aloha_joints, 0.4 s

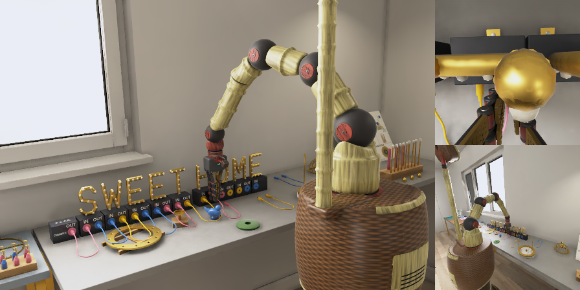R joints -11 38 29 79 -1 33 11, 661 122 47, 3 0 -100, 1 -100 0, 10. Torso joints 244. Base. Camera -816 1037 671, 82 -52 -22, -54 -84 -3
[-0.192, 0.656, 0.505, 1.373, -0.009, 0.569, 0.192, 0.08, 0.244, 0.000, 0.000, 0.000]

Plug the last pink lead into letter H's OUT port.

[-0.192, 0.676, 0.490, 1.342, -0.020, 0.586, 0.199, 0.00, 0.244, 0.000, 0.000, 0.000]
